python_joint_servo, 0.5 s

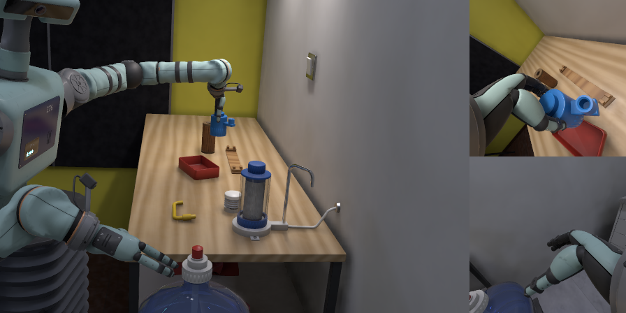R joints -2 50 20 136 68 -72 101, 448 -320 197, 46 64 -61, 82 -58 0, 81, tips 12 -7 104, 18 87 105, 3 87 105. L joints 43 89 -26 74 93 -118 129, 453 669 213, 0 0 -100, 10 -100 0, 50, tips 12 -6 105, 18 -69 105, 4 -67 106. Torso joints 217. Base. Camera 619 -1088 640, -5 95 -31, 99 8 7
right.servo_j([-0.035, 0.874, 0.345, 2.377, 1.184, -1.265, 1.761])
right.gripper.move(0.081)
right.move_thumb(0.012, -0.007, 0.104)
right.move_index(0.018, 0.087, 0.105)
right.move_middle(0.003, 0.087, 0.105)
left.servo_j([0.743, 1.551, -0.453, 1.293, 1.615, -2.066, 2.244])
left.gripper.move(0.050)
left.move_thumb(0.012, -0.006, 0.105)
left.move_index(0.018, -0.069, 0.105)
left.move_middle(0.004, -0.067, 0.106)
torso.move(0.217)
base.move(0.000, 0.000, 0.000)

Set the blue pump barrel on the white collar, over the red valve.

right.servo_j([-0.082, 0.421, 0.036, 2.356, 0.666, -0.959, 1.628])
right.gripper.move(0.080)
left.servo_j([0.636, 1.650, -0.418, 1.732, 1.693, -1.999, 2.281])
left.gripper.move(0.035)
left.move_thumb(0.015, -0.050, 0.092)
left.move_index(0.017, -0.045, 0.100)
left.move_middle(0.004, -0.045, 0.099)
